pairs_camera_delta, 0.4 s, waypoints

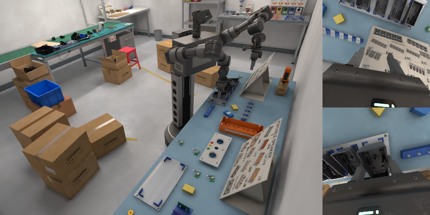R 474 -100 1603, 6 82 57, -54 51 -67, 57. L 701 -315 1542, 5 82 57, 49 -52 70, 66. Base. Camera 931, -6 -82 -57

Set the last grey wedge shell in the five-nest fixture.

R: position x=+1 y=+10 z=+7 rotation rx=-0.1 ry=+0.0 rz=-0.1 grip=-11 | L: position x=+85 y=-39 z=-30 rotation rx=-2.1 ry=-33.5 rz=-24.0 | base forward=+0 left=+0 turn_left=+0.0
